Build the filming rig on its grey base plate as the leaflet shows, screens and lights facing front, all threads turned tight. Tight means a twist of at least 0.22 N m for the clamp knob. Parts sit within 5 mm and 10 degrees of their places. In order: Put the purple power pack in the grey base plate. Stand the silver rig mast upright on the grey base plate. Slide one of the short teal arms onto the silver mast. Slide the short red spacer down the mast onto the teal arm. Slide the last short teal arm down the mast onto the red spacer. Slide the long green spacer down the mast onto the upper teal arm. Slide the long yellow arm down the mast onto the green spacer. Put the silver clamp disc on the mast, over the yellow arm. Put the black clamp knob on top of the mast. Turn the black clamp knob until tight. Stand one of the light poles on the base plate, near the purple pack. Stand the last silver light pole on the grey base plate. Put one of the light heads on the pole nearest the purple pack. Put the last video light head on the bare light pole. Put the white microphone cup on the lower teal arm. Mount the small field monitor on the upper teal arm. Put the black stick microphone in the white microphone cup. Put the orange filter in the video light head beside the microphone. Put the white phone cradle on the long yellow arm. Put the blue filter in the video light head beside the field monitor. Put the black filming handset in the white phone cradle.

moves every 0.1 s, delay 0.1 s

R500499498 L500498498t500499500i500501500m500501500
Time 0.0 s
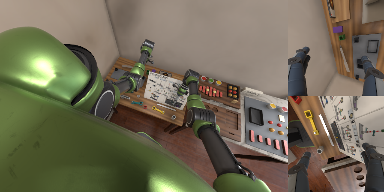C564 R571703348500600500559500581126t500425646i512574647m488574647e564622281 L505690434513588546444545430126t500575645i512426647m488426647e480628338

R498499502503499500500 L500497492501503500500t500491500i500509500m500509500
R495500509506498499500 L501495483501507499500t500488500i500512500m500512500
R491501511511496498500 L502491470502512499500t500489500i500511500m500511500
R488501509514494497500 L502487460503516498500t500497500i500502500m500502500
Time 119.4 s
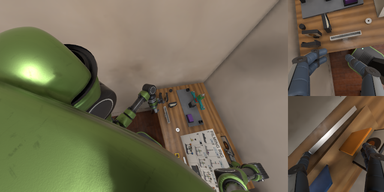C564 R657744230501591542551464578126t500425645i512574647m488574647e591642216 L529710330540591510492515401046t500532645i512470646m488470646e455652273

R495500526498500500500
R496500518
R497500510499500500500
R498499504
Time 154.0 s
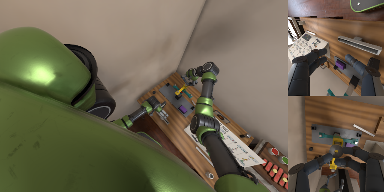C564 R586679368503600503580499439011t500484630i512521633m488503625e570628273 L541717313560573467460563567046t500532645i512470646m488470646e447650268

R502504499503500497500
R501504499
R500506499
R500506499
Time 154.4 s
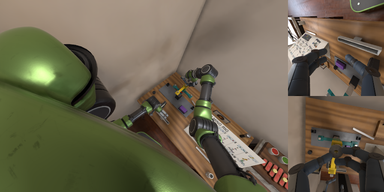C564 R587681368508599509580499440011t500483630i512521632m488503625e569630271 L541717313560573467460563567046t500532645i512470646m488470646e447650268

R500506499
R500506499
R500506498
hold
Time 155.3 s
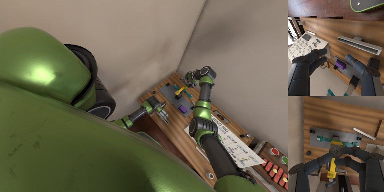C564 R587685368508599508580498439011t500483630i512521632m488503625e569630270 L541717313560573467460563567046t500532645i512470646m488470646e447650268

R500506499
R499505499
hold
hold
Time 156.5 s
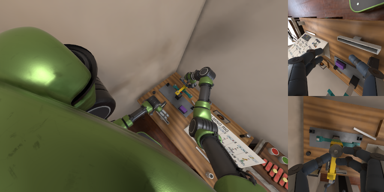C564 R587685368508599509580499439018t500480630i512524633m488506626e569630270 L541716314558574467461562568066t500542645i512459646m488459646e447650268

R500471491500501500500t500489499i500508499m500521504 L502502534512513506500
R504472483500504500500i500503498m500515503 L502505545513515507500
R509476474500506500500 L501509552515516508500
R515484461499510501500m500504501 L500512557515517509500
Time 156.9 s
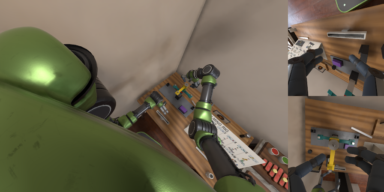C564 R588676364509599509578499438045t500468629i512532631m488528630e569632268 L542718327548582469469549581066t500542645i512459646m488459646e454652273

R521491451499513501500 L500514558515517509500
R525497443499515501500 L500514558514517510500
R527499438499517501500 L499514558514517510500
R528500437499517501500 L499513557514517511500
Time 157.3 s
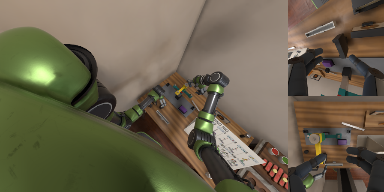C564 R594674350509599507570499428046t500468629i512531631m488530631e568639256 L541722345535590474481534592066t500542645i512459646m488459646e465652283

R528501437498517501500 L499514556514517511500
R527501437498517501500 L495514554514517511500
R527501438498517500500 L489515551514517511500
R526501440499517500500 L481516545513517511500
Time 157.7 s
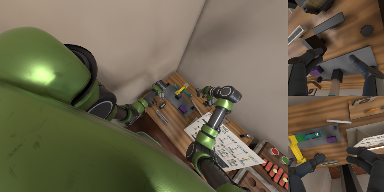C564 R603674329508600504553499415046t500468629i512531631m488531631e566646241 L541728365518597484498517598066t500542645i512459646m488459646e474650294

R524501444499516500500 L474516538512515511500
R521501452499513501500 L472514528510513509500
R516501461498510501500 L474511519508510507500
R510500476499506500500 L481508511505506504500
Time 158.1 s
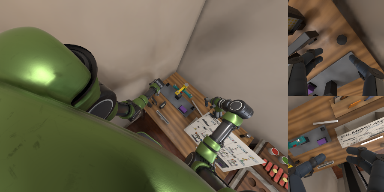C564 R612674309508600502536499407046t500468629i512531631m488531631e562650229 L533733380504600495515504599066t500542645i512459646m488459646e478648301

L488505506503503503500
R501500496
hold
hold
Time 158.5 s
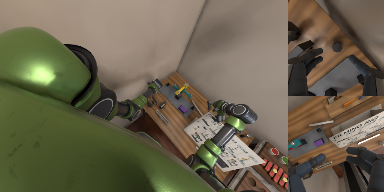C564 R615675303508600501531498405046t500468629i512531631m488531631e562650227 L528736383499600500521500598066t500542645i512459646m488459646e477648301

hold
R499499499
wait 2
L497510501500500499500t500495500i500505500m500505500
L495520503
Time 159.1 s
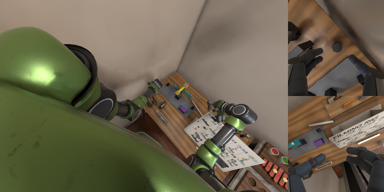C564 R615675303508600501531498405046t500468629i512531631m488531631e561650227 L528736383499600500521500598066t500542645i512459646m488459646e477648301

L494526503t500495500i500505500
L495525502t500495500i500505500m500505500
L497520500t500495500i500505500m500505500
L498514500t500495500i500505500
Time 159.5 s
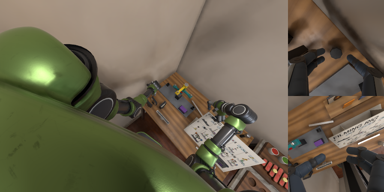C564 R615675303508600501531498405046t500468629i512531631m488531631e561650227 L526744384500600500521500598056t500537645i512464646m488464646e479646305

L499509499t500495500i500505500m500504500
L499505500t500495500i500505500m500504500
Lt500495500i500505500m500504500
Lt500495500i500505500m500504500
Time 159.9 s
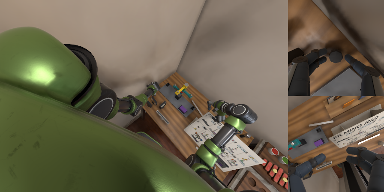C564 R615675303508600501531498405046t500468629i512531631m488531631e561650227 L526748384500600500521500598043t500530646i512471646m488469646e480645307

Lt500495500i500505500m500504500
Lt500495500i500505500m500504500
Lt500495500i500505500m500504500
Lt500495500i500505500m500504500
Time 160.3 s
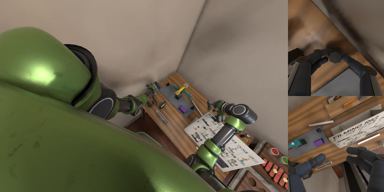C564 R615675303508600501531498405046t500468629i512531631m488531631e561650227 L526748385500600500521500598034t500525646i512476646m488473646e481645308

Lt500499500i500499500m500504501
Lt500501500m500504501
Lt500499499i500501499m500499500
Lt500488496i500509498m500506498
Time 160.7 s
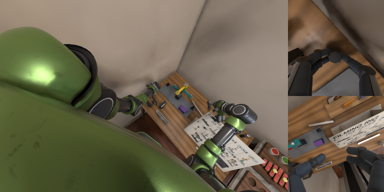C564 R615675303508600501531498405046t500468629i512531631m488531631e561650227 L526748385500600500521500598031t500524646i512476647m488477647e481645308

Lt500480493i500515496m500512496
L500498499t500483494i500514496
L500492499t500482493i500516495m500514495
L500485499i500517495m500515495
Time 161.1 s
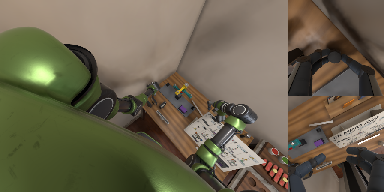C564 R615675303508600501531498405046t500468629i512531631m488531631e561650227 L526748384500600500521500598026t500520645i512477646m488477646e481645308

L501475498t500482493
L504466498i500518494m500515495
L510458496500499499500t500481493
L517452495500497499500m500516495
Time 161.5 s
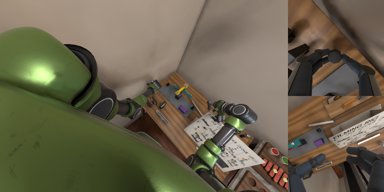C564 R615675303508600501531498405046t500468629i512531631m488531631e561650227 L527739384500600500520500598026t500520645i512477647m488477646e478647303

L524448493500496500500t500479491i500519493m500517494
L530445492500495500500t500477490i500521492m500519493
L534445491500495500500t500476490i500522492m500520493
L536445491499494500500
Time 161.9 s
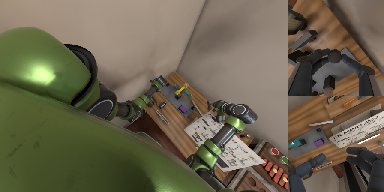C564 R615675303508600501531498405046t500468629i512531631m488531631e562650227 L536721382501600500516499599026t500520644i512477646m488477646e477648300

L538445490499494500500
L539446490500493500500
L540447489500493500500
L541448489500493500500
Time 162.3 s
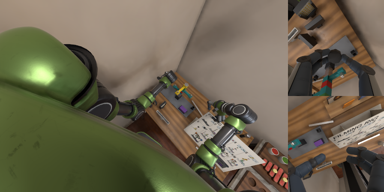C564 R615675303508600501531498405046t500468629i512531631m488531631e561650227 L549703379501600500508500600026t500520645i512478646m488477646e483646301

L542448489499494500500
L542448489499494500500
L542448489500493500500
L543450488500493500500
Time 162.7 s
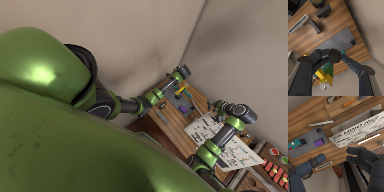C564 R614675303508600501531498405046t500468629i512531631m488531631e561650227 L562687376501600500501500600026t500520645i512478646m488477646e493642305

L544453488500492500500
L544457488499493500500
L540465489500493500500
L534476491500495500500
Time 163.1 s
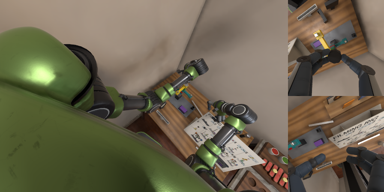C564 R614675303508600501531498405046t500468629i512531631m488531631e561650227 L577671372501600500492500600026t500520645i512478646m488477646e507634308

L524489493500496500500
L515498495
L507502498
hold
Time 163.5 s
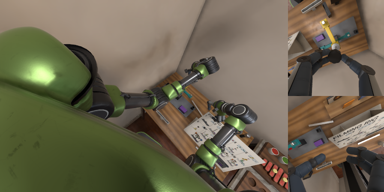C564 R614675303508600501531498405046t500468629i512531631m488531631e561650227 L587665369500600500487500599026t500520645i512478646m488477646e515628310

hold
hold
L499499499
hold
L499499499500499500500
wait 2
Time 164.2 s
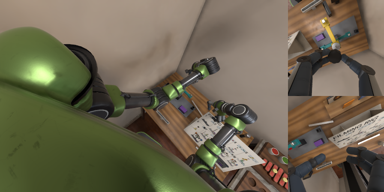C564 R614675303508600501531498405046t500468629i512531631m488531631e561650227 L588666369500600500487500599026t500520645i512478646m488477646e516627310

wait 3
L498499500
L497499500
hold
hold
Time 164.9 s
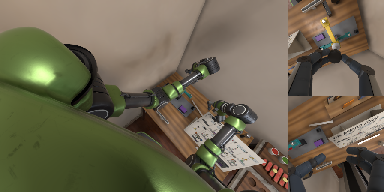C564 R614675303508600501531498405046t500468629i512531631m488531631e561650227 L588666369500600500486500599026t500520645i512478646m488477646e516627310

Lt500477491i500523491m500520492
hold
L499499499
L499504500
L499513500
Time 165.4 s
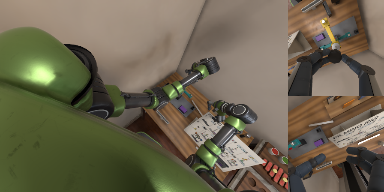C564 R614675303508600501531498405046t500468629i512531631m488531631e561650227 L588666369500600500486500599026t500520645i512478646m488478646e516627310

L498520501
L498522501
L498519501
L498513501
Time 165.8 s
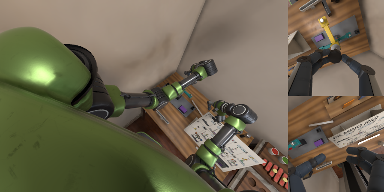C564 R614675303508600501531498405046t500468629i512531631m488531631e561650227 L588672370500600500486500599026t500521645i512478646m488478646e515628310

L498509500
L498506500
L499506499
L499505499
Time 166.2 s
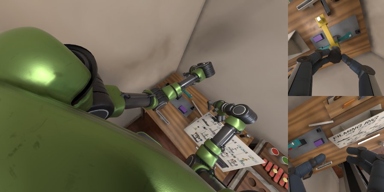C564 R614675303508600501531498405046t500468629i512531631m488531631e561650227 L587676370500600500486500599026t500521645i512478646m488478646e515628310

L499505499
L499504500
L498503500
hold
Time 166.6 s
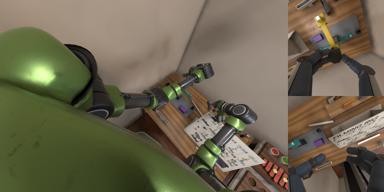C564 R614675303508600501531498405046t500468629i512531631m488531631e561650227 L588678370500600500486500599026t500521645i512478646m488478646e515628310

L498500499
hold
hold
L499499499500501500500
L499499500500506500500
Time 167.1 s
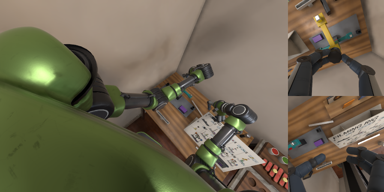C564 R614675303508600501531498405046t500468629i512531631m488531631e561650227 L587679370500600500486500599026t500521645i512478646m488478646e514628309

L499499499500525500500
L499499499500546500500
L500498499500561499500
L499498500501564499500
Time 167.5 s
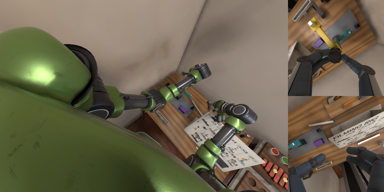C564 R614675303508600501531498405046t500468629i512531631m488531631e561650227 L588679369499600499520501598026t500521645i512478646m488478646e511631309

L500498500501546499500
L500498501501524499500
L500498500
L499498499500502499500
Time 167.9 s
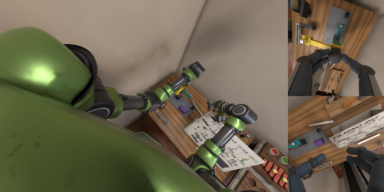C564 R614675303508600501531498405046t500468629i512531631m488531631e561650226 L588679370500600500565500576026t500521645i512478646m488478646e506635308

hold
hold
hold
L499498499500499500500t500488496i500511497m500510497
L499498499500498500500t500499500i500501500m500501500
